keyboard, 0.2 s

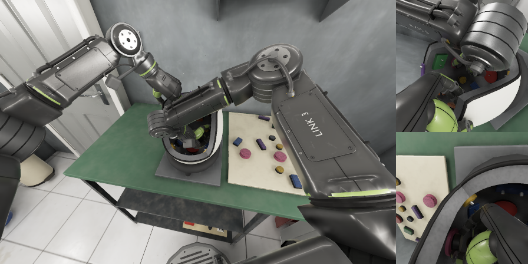R 52 357 386, 77 9 63, -1 99 -13, 15, tips 15 25 124, 15 65 125, 6 45 62, -10 43 56, -22 42 51. L -103 261 416, -11 91 40, -95 -22 23, 26, tips 13 -21 123, 23 -62 125, 5 -62 126, -10 -43 56, -22 -41 51. Base. Camera 511, 0 68 73, 100 0 0

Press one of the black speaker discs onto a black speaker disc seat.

R> a1 x15 thumb 0 1 0 index 0 -1 -1 L> x15 middle 0 1 -1
